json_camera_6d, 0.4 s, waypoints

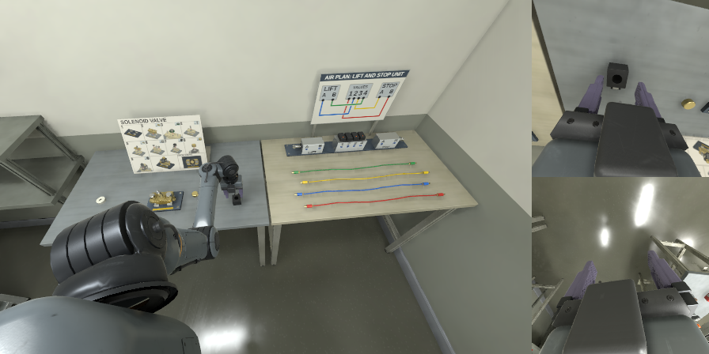R 341 727 237, 0 62 78, 41 72 -57, 94. L -154 85 982, 0 62 78, -100 6 -5, 58. Base. Head 66 52. Camera 899, 0 -62 -78
{"right": {"position": [0.341, 0.727, 0.237], "rotation": [0.913, -0.319, 0.253, 0.407, 0.717, -0.566], "gripper": 0.094}, "left": {"position": [-0.154, 0.085, 0.982], "rotation": [0.076, 0.781, -0.619, -0.997, 0.058, -0.050], "gripper": 0.058}, "base": [0.000, 0.000, 0.000], "head": [1.151, 0.902]}

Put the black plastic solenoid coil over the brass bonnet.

{"right": {"position": [0.341, 0.727, 0.237], "rotation": [0.913, -0.320, 0.252, 0.407, 0.717, -0.566], "gripper": 0.094}, "left": {"position": [-0.149, 0.107, 1.019], "rotation": [0.129, 0.778, -0.615, -0.992, 0.102, -0.079], "gripper": 0.058}, "base": [0.000, 0.000, 0.000], "head": [1.151, 0.902]}
